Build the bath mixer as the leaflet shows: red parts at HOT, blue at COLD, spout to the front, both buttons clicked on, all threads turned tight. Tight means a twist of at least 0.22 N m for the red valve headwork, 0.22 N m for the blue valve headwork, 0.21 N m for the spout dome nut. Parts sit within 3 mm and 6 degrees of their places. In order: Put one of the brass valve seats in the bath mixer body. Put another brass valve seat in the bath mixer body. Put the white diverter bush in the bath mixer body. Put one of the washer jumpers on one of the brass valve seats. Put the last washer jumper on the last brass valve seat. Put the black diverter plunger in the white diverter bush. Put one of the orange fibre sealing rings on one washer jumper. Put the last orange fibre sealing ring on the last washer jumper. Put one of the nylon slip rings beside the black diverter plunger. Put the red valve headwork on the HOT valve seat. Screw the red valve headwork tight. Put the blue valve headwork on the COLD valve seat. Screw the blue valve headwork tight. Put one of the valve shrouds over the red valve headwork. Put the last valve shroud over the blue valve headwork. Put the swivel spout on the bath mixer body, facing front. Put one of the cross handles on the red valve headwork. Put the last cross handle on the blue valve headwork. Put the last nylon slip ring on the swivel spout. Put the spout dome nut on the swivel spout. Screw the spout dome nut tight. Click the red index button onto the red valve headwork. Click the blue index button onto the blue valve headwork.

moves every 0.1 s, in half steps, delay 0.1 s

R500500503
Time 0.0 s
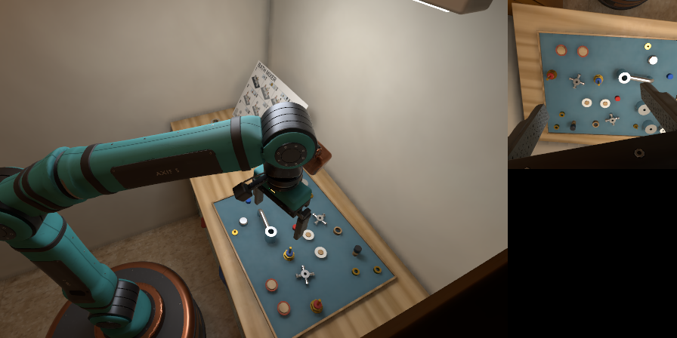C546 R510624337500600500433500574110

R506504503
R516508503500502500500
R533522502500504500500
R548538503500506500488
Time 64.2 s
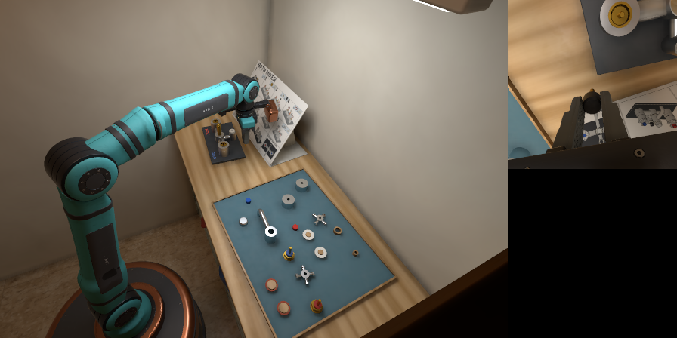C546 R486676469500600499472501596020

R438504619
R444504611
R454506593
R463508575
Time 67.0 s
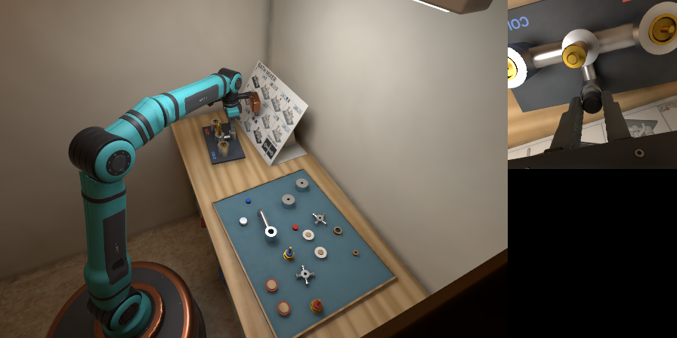C546 R473686495500600500472500596032

hold
R498498499
R498488499
R499472498
R503452482
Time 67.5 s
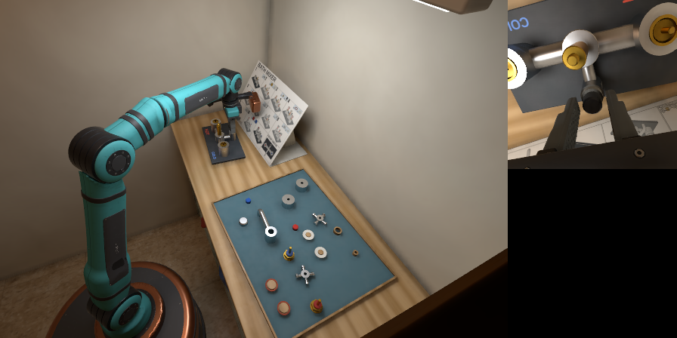C546 R473685495500600500472500596032

R507442461
R516448425
R520462397500500500503
R524482376
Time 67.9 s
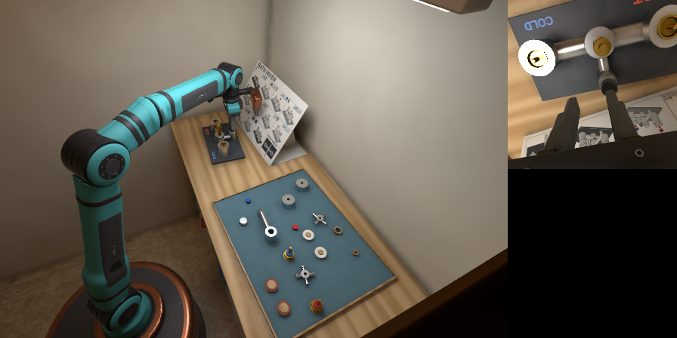C546 R476676485499600500472500596035

R526496370500500500504
R526506368
R526510370498500499505
R526512370
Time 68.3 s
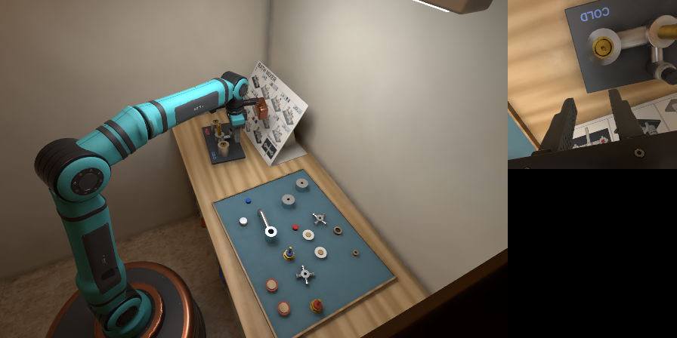C546 R481676462499600500472499596044

R526514370
R526514370
R526512370
R528512371
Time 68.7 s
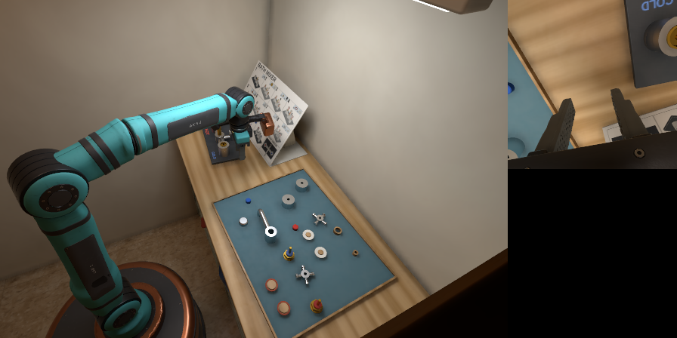C546 R485678440499600500472500596044

R528512371499500498503
R528514371
R528514371
R528514371
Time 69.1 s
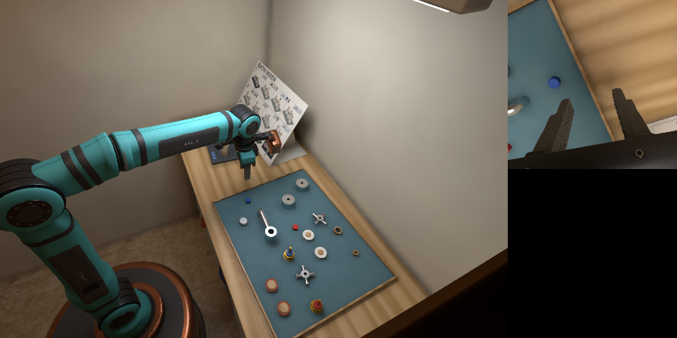C546 R490680417500600500472500596047

R528514371
R528512371
R528512371
R528512371
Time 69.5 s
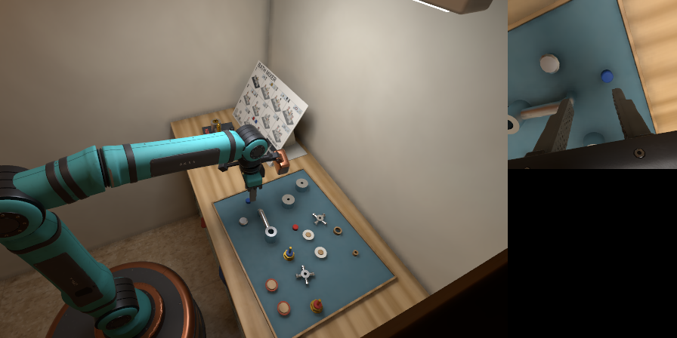C546 R495683394500600500472500596047

R528514371
R528514371
R528514371
R528512371
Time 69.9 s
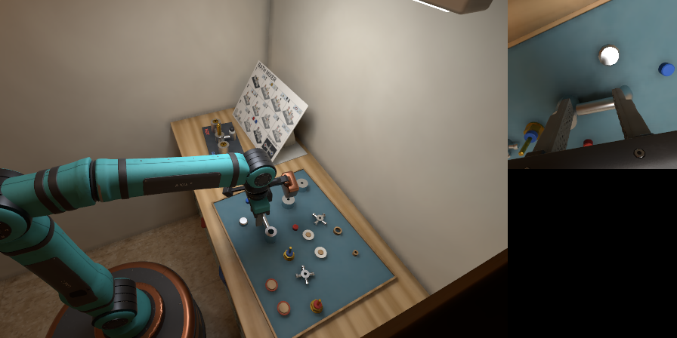C546 R500685372500600500472500596047

R530512369
R530514371
R529514373
R527514381
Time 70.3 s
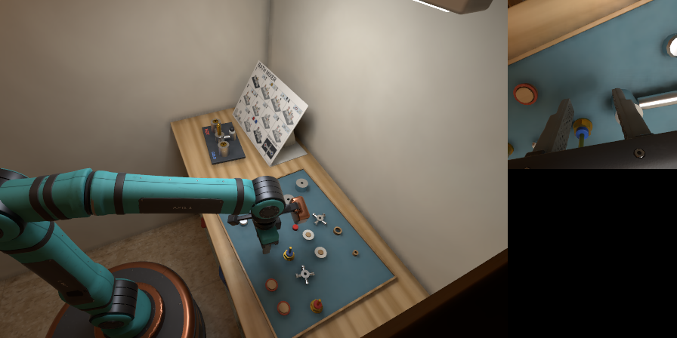C546 R505687349500600501472499596047

R524514392
R520514410
R517516430
R512514451
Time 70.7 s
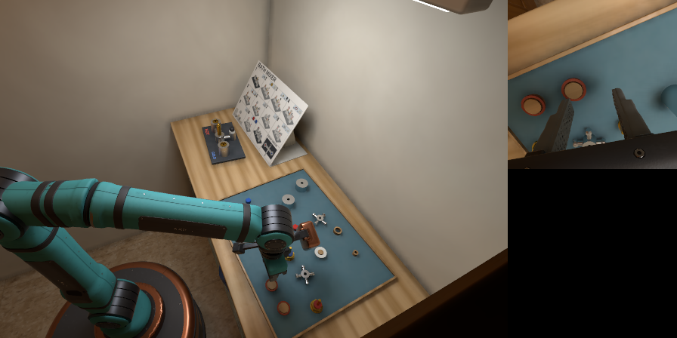C546 R509689332500600500472500596047

R509512471
R504508487
hold
hold
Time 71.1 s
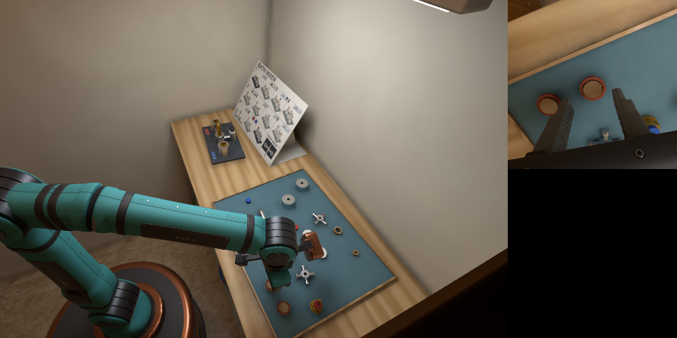C546 R510691328500600500472500596047

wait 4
R501500504
hold
hold
R499502502
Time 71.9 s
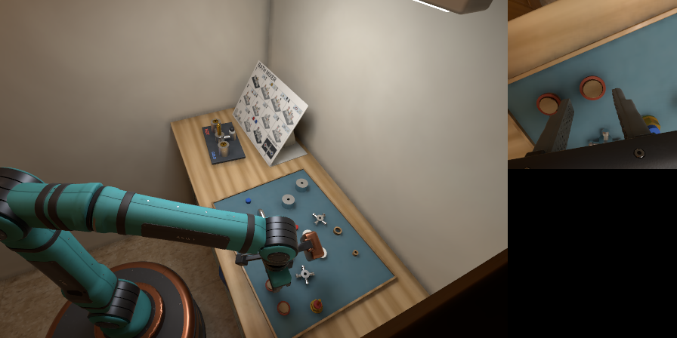C546 R510691329500600500472500596047

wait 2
R499510502
R499520502
R499532502
R499538502
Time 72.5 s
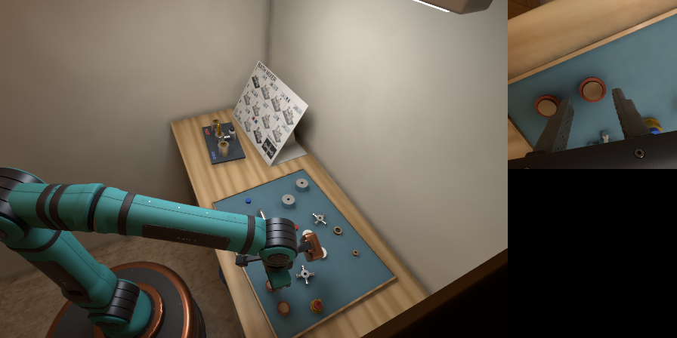C546 R510694329500600500472500596047

R499536502
R498530501
R498522501
R499514502
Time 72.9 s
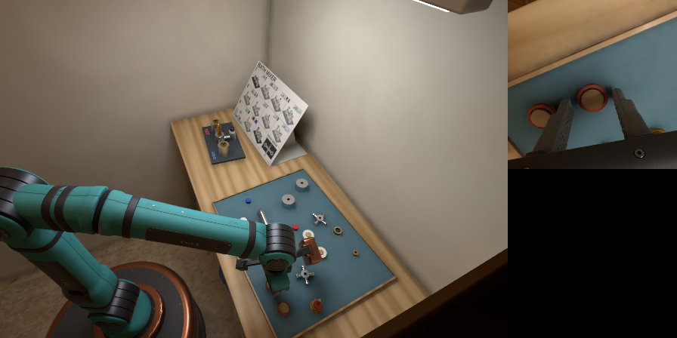C546 R510699329500600500472500596047

hold
R499504502
R499502502500500500477
hold
hold
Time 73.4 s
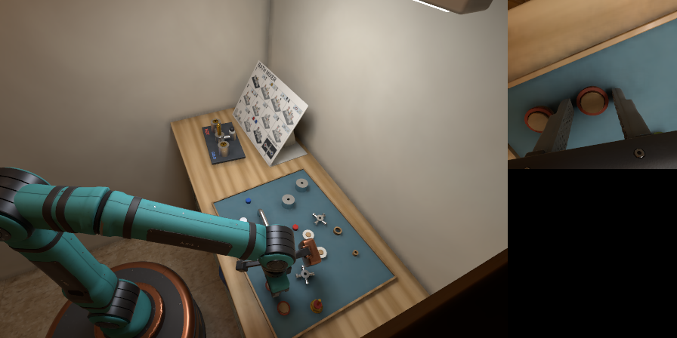C546 R510700329500600500472500596047

hold
hold
hold
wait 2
R499488504
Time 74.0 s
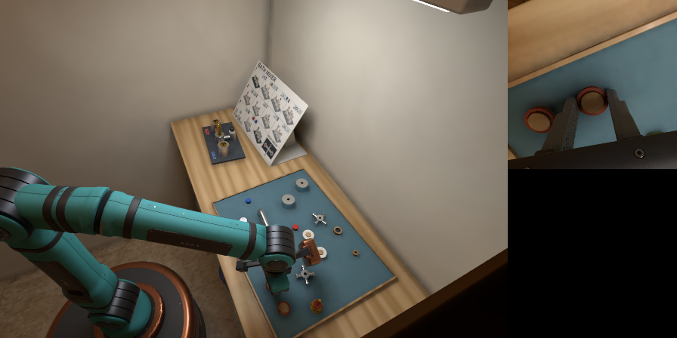C546 R510700329500600500472500596035

R497474510
R490460533
R482454559
R471456590
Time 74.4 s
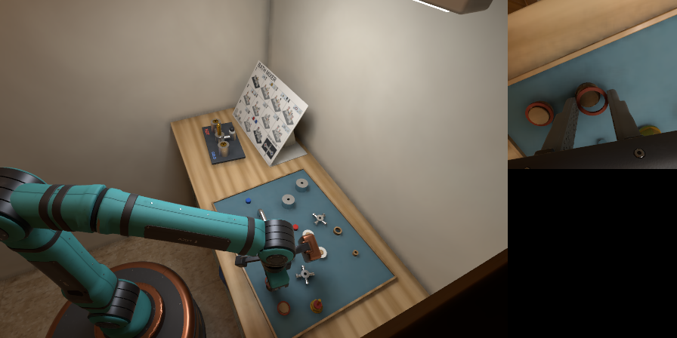C546 R509694333500600500472501596035

R465462611
R461470624
R459476630
R459480632
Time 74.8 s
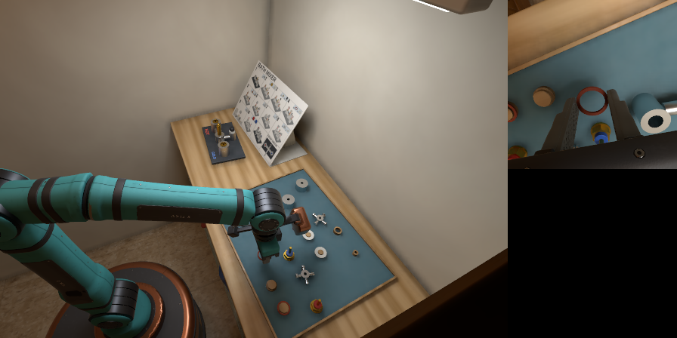C546 R502688353500600499471501596035

R461482632
R459482632
R459482632
R459482632
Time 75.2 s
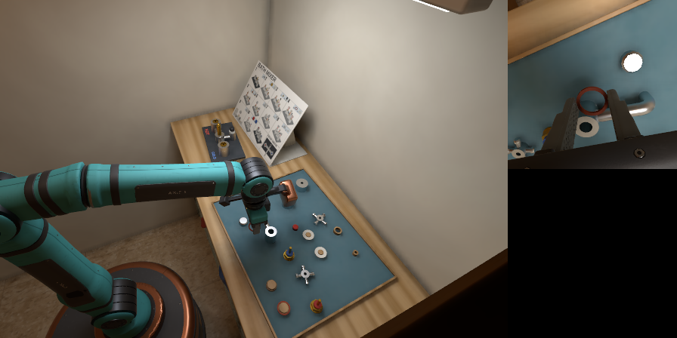C546 R496685375500600499472501596035

R460482634
R458482634
R458482634
R459482632
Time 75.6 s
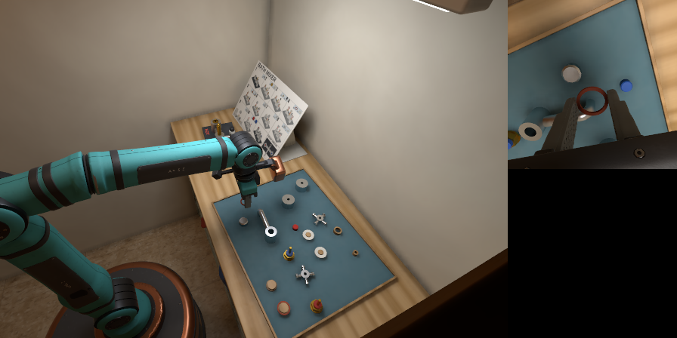C546 R489681397501600499472501596035

R461484632
R461484632
R458482634
R458482634
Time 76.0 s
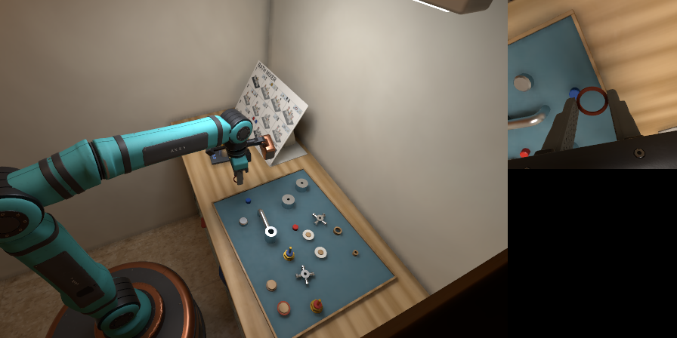C546 R482678420501600499472501596035

R458482634
R461484632
R460484632
R459484632
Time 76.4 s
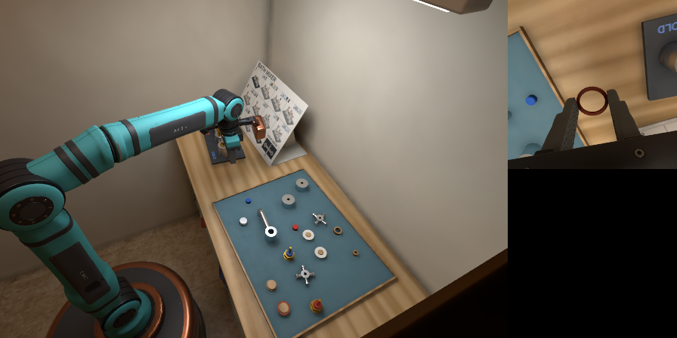C546 R475674442501600499472501596035

R458484634
R458484634
R458482634
R459482632
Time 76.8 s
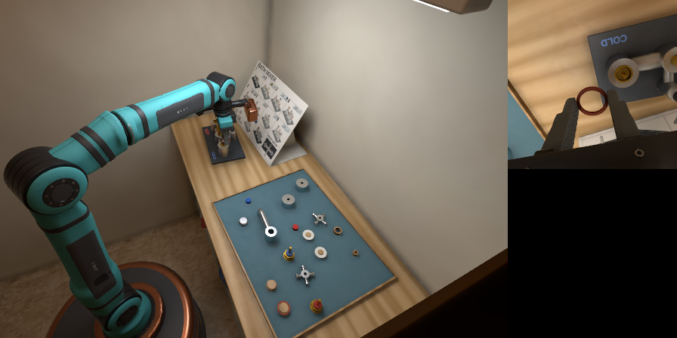C546 R468671465500600499472501596035

R459484632
R459486632
R459488632
R459496632
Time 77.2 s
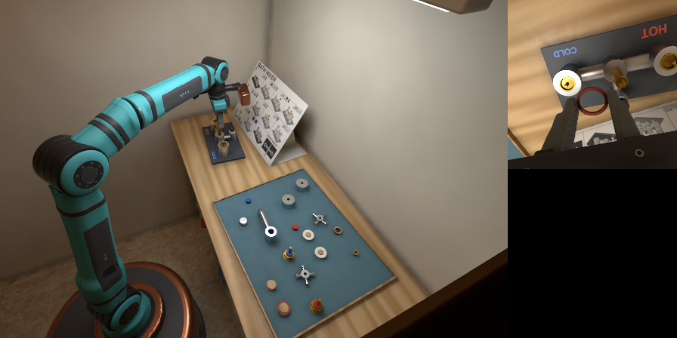C546 R461668487500600499472501596035

R458510627
R463534612
R471554591
R480564559
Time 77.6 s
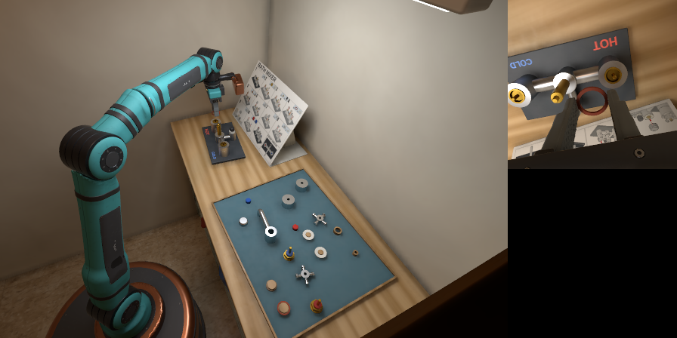C546 R455672507500600499471501596035

R488562534
R492548514502500501500
R496534505
R498518499
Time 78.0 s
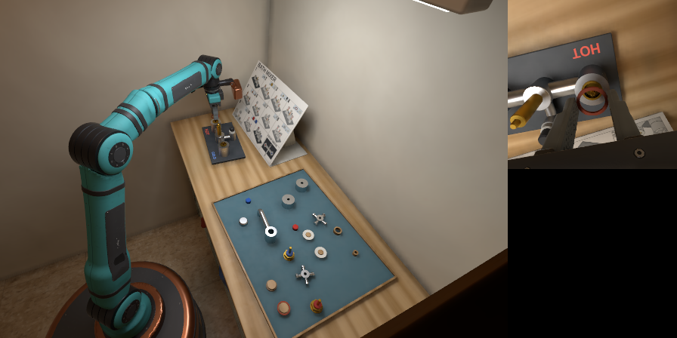C546 R453681512500600500472500596035

hold
hold
R498500499
hold
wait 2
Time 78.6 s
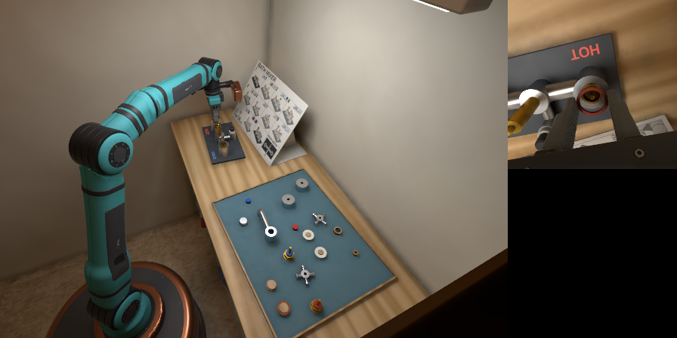C546 R453682512500600500472500596035

R497500497
hold
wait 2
R499508498
R499516498
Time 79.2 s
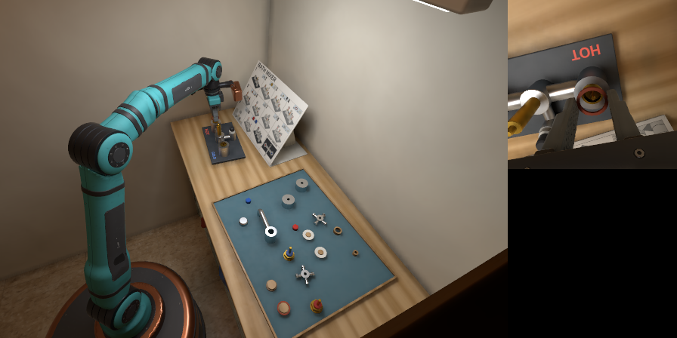C546 R453683512500600500472500596035

R498522499
R498520499
R498516499
R498510499
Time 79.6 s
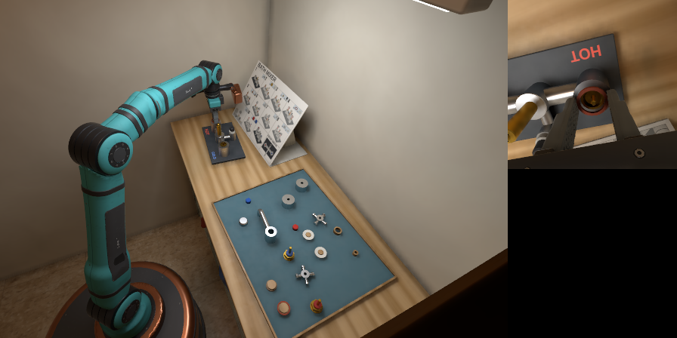C546 R453686511500600500472500596035

hold
hold
hold
R498500499500500500512
hold
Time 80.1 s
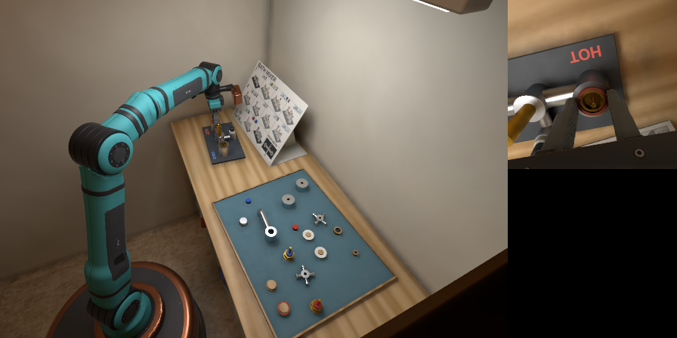C546 R453687511500600500472500596035

hold
hold
R498498499
R499486498
R499470498
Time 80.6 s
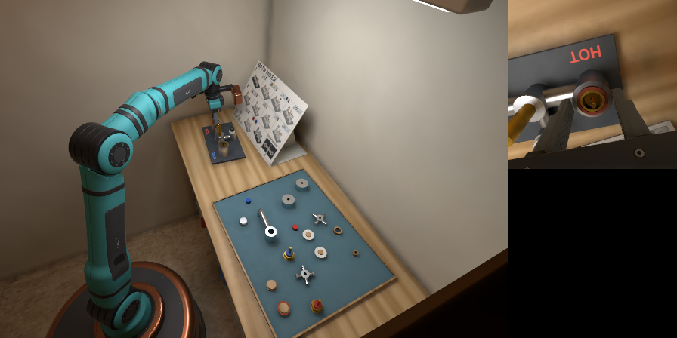C546 R453687512500600500472500596047

R501442490
R504422480
R513418450
R524432418
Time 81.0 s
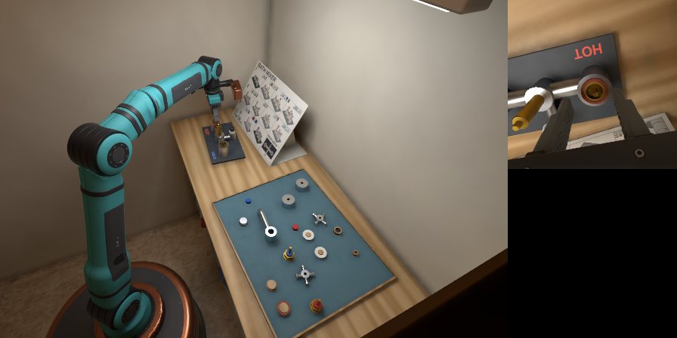C546 R454677509500600500472500596047

R533462389
R539488376
R540506370
R541512368
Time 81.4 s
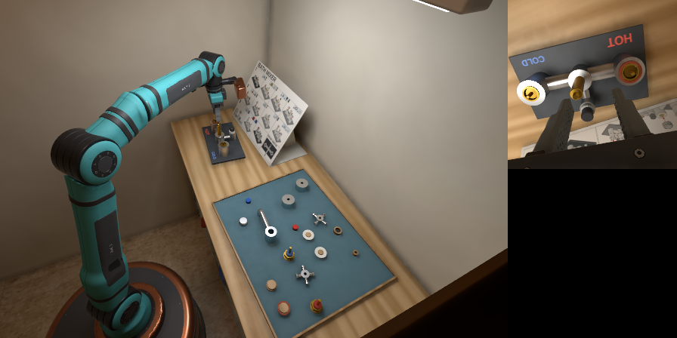C546 R460670491499600500472500596047

R542514366
R540514366
R541514368
R541514368
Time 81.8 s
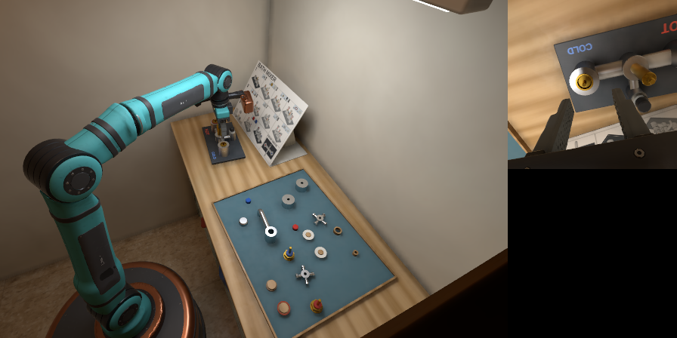C546 R467673468499600500472499596047

R541514368
R541516368
R540514370
R540514370
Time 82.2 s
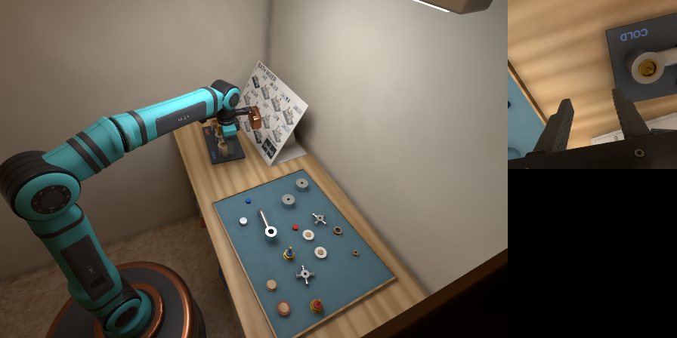C546 R475675445499600501472499596047

R540514370
R541514368
R541516368
R543514369
